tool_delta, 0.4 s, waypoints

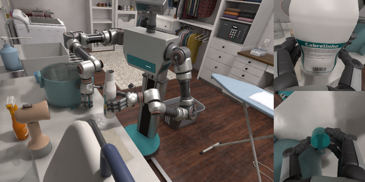R -245 618 834, 0 100 4, 10 4 -99, 42, tips 0 -28 144, 23 23 146, 0 32 147, -23 21 145. L -97 518 731, -99 12 -10, -10 0 99, 89, tips 0 56 146, 23 -52 147, 0 -50 147, -23 -55 147. Camera 1570, 5 52 85, 100 -9 0

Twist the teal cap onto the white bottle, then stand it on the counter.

R491526425500499475486t500531487i500485495m500471491r500489496 L502501499500500500485t500464496i500522499m500521499r500522500
